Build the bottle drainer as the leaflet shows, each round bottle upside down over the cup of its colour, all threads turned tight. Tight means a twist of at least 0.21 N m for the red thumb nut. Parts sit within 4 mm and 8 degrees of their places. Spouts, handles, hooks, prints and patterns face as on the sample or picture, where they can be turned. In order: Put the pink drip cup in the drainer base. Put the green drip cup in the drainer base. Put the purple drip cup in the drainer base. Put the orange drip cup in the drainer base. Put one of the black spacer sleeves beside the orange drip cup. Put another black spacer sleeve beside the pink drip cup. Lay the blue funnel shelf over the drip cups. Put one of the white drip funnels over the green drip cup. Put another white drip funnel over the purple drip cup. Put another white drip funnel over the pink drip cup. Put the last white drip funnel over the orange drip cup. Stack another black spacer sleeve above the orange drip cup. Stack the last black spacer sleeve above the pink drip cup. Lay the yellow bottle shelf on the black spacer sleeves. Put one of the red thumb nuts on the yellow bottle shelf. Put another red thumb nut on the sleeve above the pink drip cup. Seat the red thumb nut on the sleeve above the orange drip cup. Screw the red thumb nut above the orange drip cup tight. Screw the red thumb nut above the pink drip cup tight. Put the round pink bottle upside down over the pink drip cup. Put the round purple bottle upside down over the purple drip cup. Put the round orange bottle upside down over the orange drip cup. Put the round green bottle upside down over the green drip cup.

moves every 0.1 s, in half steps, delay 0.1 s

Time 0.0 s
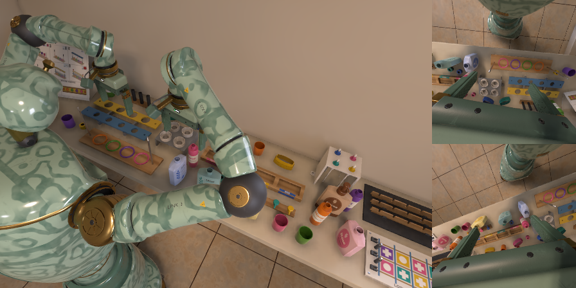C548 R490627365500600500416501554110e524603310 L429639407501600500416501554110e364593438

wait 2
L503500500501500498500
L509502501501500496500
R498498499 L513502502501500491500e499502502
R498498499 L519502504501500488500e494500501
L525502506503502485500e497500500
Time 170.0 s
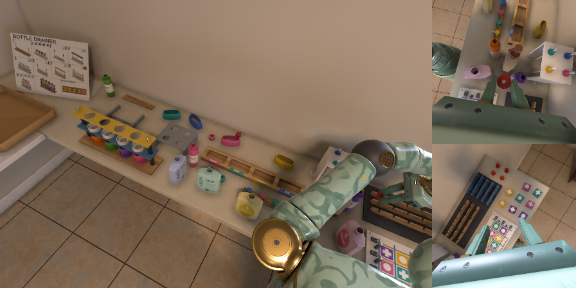C548 R728645291539591513533500406063e709603211 L654670352457588520543501590029e607609342

hold
hold
B500501502
B501507506
B503515513
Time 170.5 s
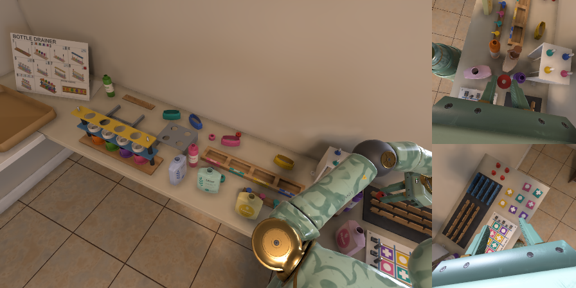C548 R728645291539591514534500406063e709603211 L654669353457588520543501591029e607609342

B505523520
B506531526
B506539532
B507545538
B508550543
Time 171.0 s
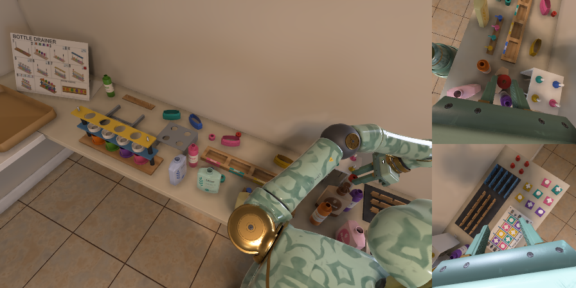C548 R712646317537591517542500409063e703603233 L633669372455588515534501594029e589609354

B509555547
B509560551
B509564555
B510567557
L497498498 B510569559
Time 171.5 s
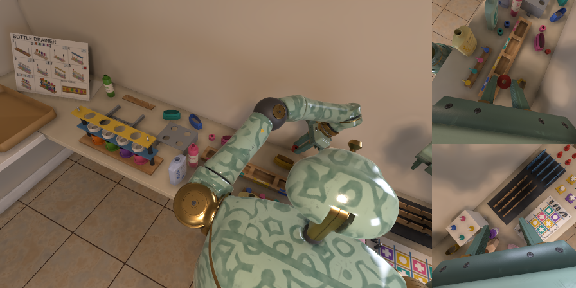C548 R674646365533591524559500419063e682603278 L585669403453588506515501599029e548609376

B510570560
B510569559
B510569558
B509566556
B509564554
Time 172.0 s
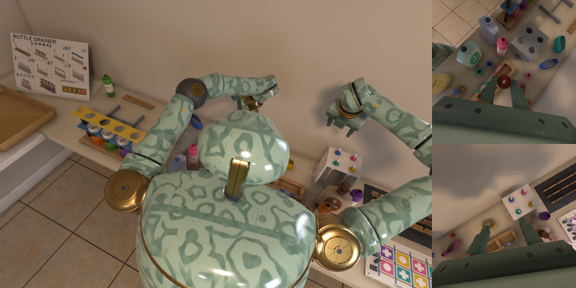C548 R618646409527591531576500435063e646603327 L523669427453588496492501600029e493609393

B509559551
B509554547
B508549542
B507543536
B506536531
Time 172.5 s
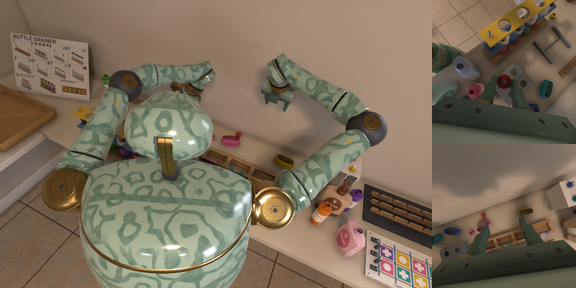C548 R567645435521591535586499449063e607603360 L471669435454588487475501597029e445609396

B505530526
B504522519
B503514511
B501506505
hold
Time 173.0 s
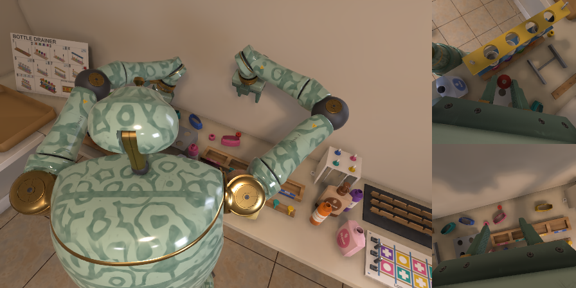C548 R544645443519591537590499456063e588603373 L448669436456588484467501595029e423609395

hold
hold
hold
hold
hold
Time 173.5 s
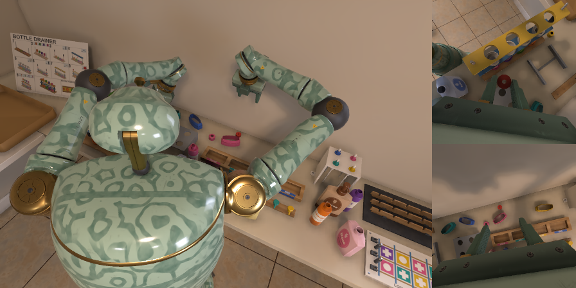C548 R545645443518591537590500456063e587603373 L449669436455588484467501595029e423609395

hold
R500504500498494499480 L484498501
R499508502496486495500 L464496506
R498516503494474491500 L434496514
R498526503492462487500 L406494522
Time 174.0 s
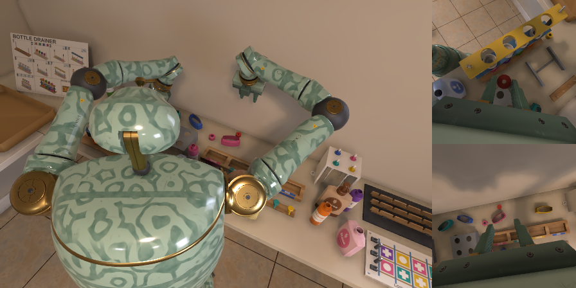C548 R545647444518591536593497463043e587603373 L444669437455588484468501595029e420608395

R497532505490454483500 L388492526
R497534505488448482500 L377490528
R498536506487446481500 L373490527
R498536506487446481500 L373490527
R497534508488448482500 L373490530
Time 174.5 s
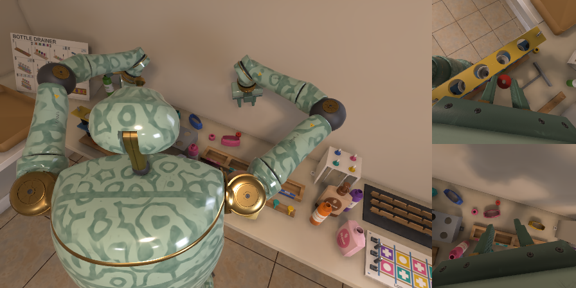C548 R544656445517592534597479509043e587605375 L412667444456588484467501595029e399605394

R498536506488446482500 L371490529e440514492
R498536506489446485500 L374492528e445524495
R498536506489446485500 L375498527e450530494
R498536506490446483500 L392516524
R498534506490446483500 L414534520502498501500
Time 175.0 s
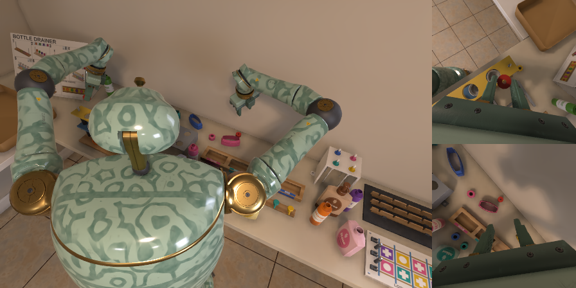C548 R544667447515593532575468558043e586608378 L377666452457589484467501594029e384610391

R498536506487446484500 L452540512
R498536506487446484500 L482534504
R498536506490446483500 L497520500
R498536506492446484500e499520512
R498534506490444486500
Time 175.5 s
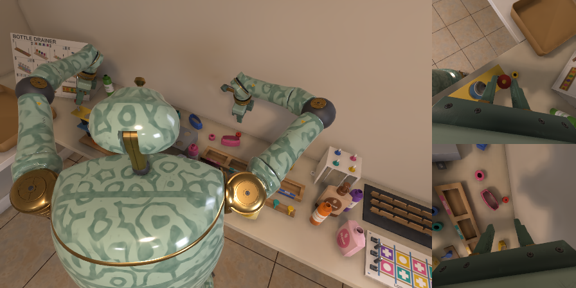C548 R543677450515594530530467589043e584610381 L368674454456589484466500594029e380617392

R498536506489444485500
R498536506489446485500
R498536506490446486500
R498536506490446486500e500526510
R498534506490444486500e495524514
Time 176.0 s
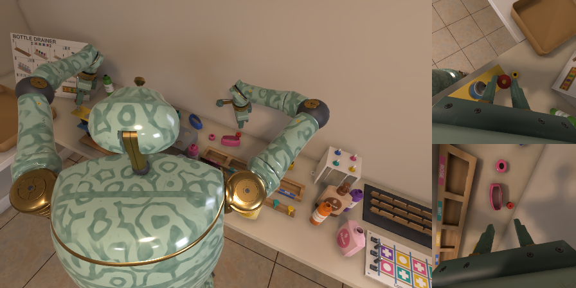C548 R542687452513595528476476594043e583614385 L368674454457589484467500594029e380617392

R498536506489444487500
R497534508492444487500
R498534506492446487500e495518511
R500534507490446486500e495524514
R502534514491448489500
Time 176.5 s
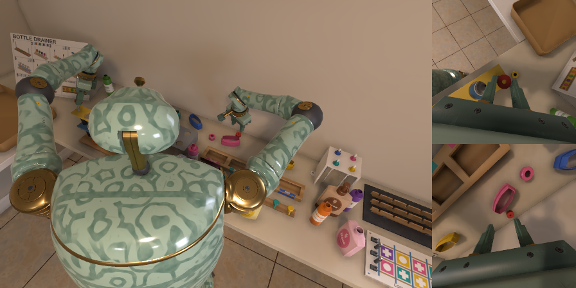C548 R542697454512596525429490570043e581619388 L368674454456589484466500594029e380617392

R508532523493452490500
R519522546494464491500
R531518564496478495500
R529530562500490497500
R524544549
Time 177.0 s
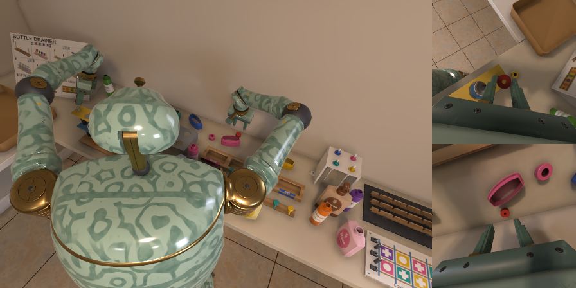C548 R546705466511597523410500543043e576625394 L368674454456589484467500594029e380617392

R515542528
R506532509
R502516501
hold
R501500498
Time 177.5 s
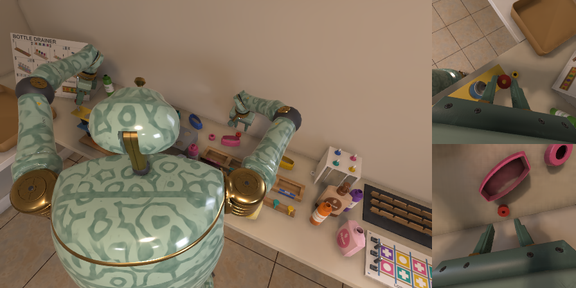C548 R549713471511597524410500543043e571632398 L368674454456589484466500594029e380617392

hold
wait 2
L500508500
L500516500
L500518500
L500514500
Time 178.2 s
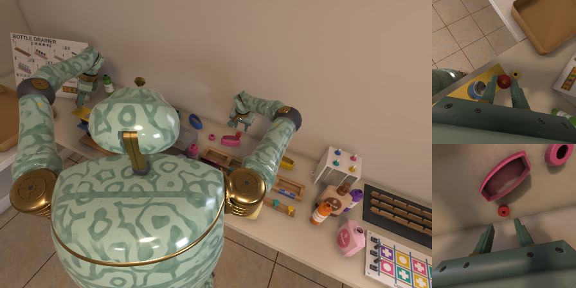C548 R549714471511597524410500543043e571632397 L368677454456589484466501594029e380618392

hold
hold
L497504498
hold
R498498499
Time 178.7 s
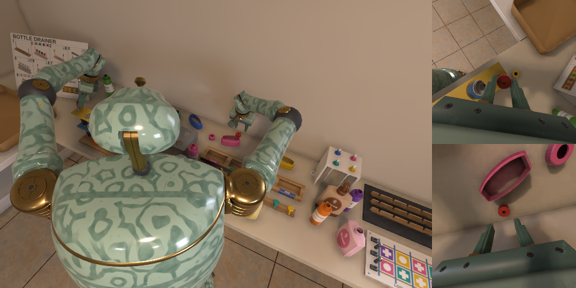C548 R549714471511597524410500543043e572632397 L369678454456589484467500594029e380619393

hold
hold
hold
L500502497
hold
L498504499
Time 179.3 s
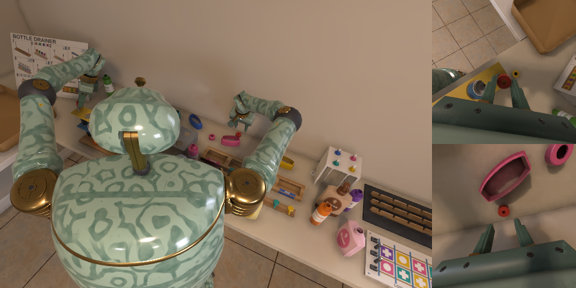C548 R549714471511597524410500543043e571632397 L369678454456589484466500594029e380619393

hold
L497502500
L494502501
hold
L494502498500502500500
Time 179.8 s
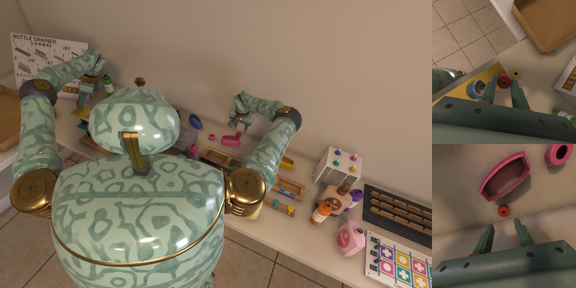C548 R549714471511597524410500543043e571632397 L369678455457589484466501594029e381619393

L492502497
L493502495
hold
L496502495
L497502493
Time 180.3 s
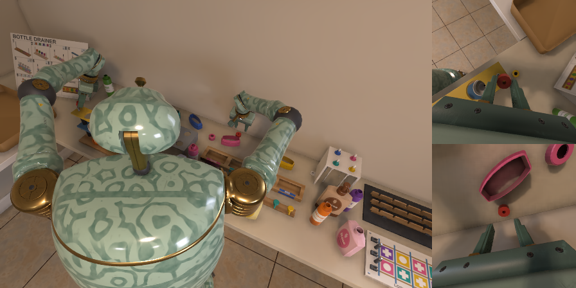C548 R549714471511597524410500543043e572632397 L369678455457589484467501594029e380619393

L499502494
hold
L498504496
L497504498
hold
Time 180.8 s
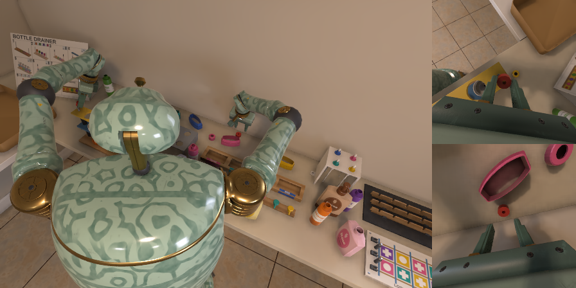C548 R549714471511597524410500543043e571632397 L369678454456589484467500594029e380619392

L497502498
hold
hold
L498506499
L498512499
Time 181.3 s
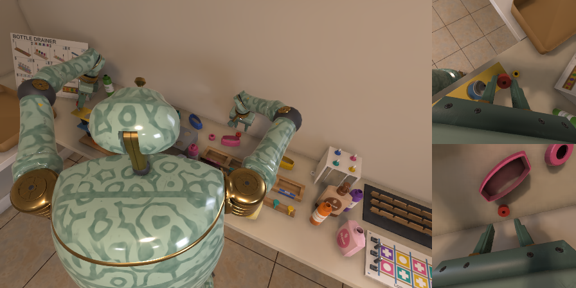C548 R549714471511597524410500543043e571632397 L369678454457589484467501594029e380619393

L498516499
L500514497
hold
L497504498
hold
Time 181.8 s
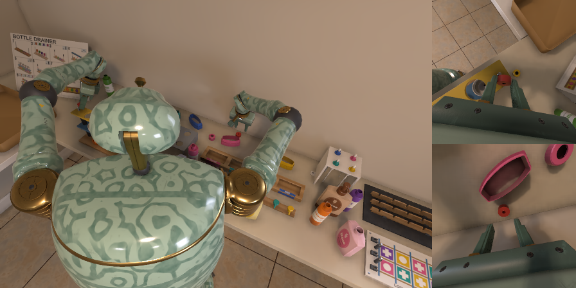C548 R549714471511597524410500543043e571632397 L369680455456589484467501594029e380620393

hold
L497502498500500500511
hold
hold
L500498500
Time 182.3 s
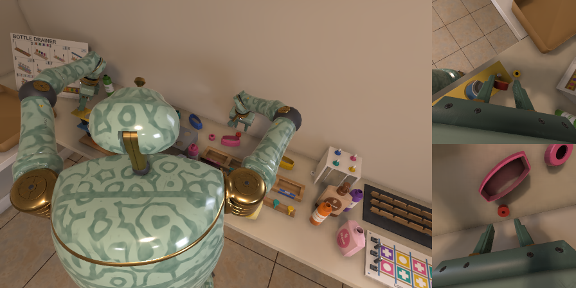C548 R548714471511597524410500543043e571632397 L369681454457589484467501594040e380620393

hold
hold
hold
hold
R497508498
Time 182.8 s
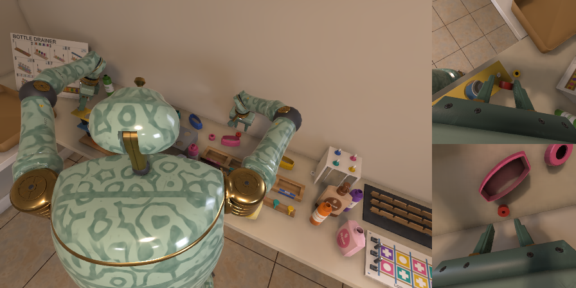C548 R549714471511597524410500543043e571632397 L369681454457589484467501594040e380620393

R495520497
R495536497500502500500
R497546498
R498540499
R498526499
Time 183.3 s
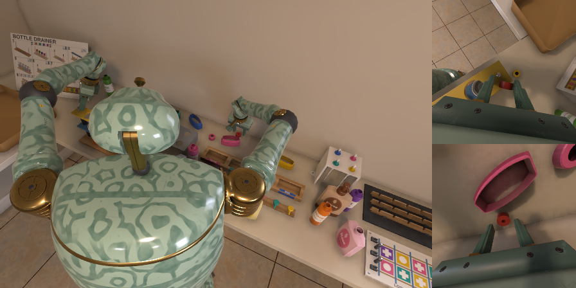C548 R548722470511597523410500544043e570636399 L369681455457589484467501594040e380620393

R498512499
hold
hold
R501498498500500500482
hold
hold
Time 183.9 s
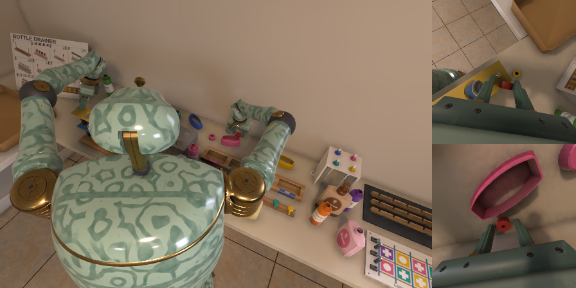C548 R547725471511597523410500544035e569639399 L369681454457589484467501594040e380620393

hold
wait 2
R498484499 L500486497
R497466498 L499472494
R489438492 L498450482
R473416486500502500500 L498436464
